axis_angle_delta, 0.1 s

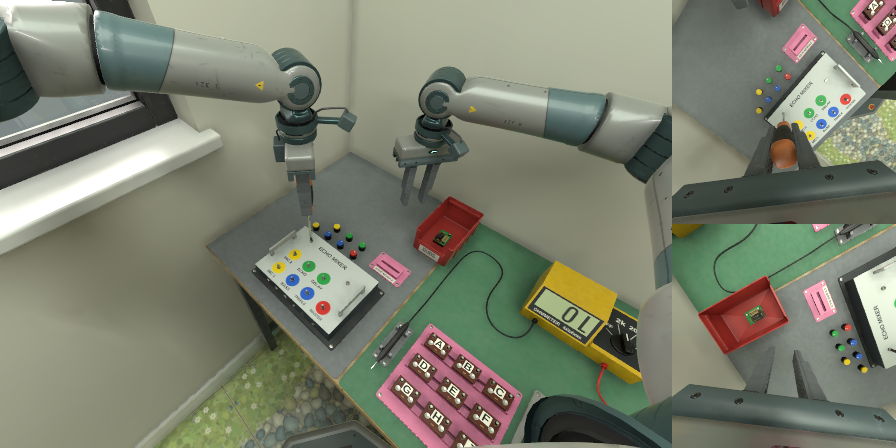R 606 -310 123, 0 0 -100, 2 100 0, 34. L 587 -48 176, 0 0 -100, -99 10 0, 29. Base. Head -12 49. Camera 133 -19 629, 64 -13 -76, -21 -98 0

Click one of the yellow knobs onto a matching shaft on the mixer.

right position: 0.7 3.1 -0.4; rotation: 0.01 0.01 -1.00 7.0
left position: -0.1 0.0 2.4; rotation: -0.01 -0.11 -0.99 4.0; gripper: 0.0
base: 0.0 0.0 0.0
head: 0.1 0.0
